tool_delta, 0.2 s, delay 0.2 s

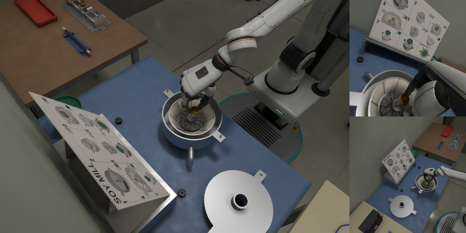R 103 713 528, 1 100 0, -95 1 -31, 10, tips 22 45 176, 22 89 178, 10 63 89, -15 61 80, -31 59 72. Base. Camera 888, 3 83 56, 100 -4 0

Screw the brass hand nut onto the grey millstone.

R496505518498499500490t502525491i504474491m500500500r500500500l501500500 B500500500
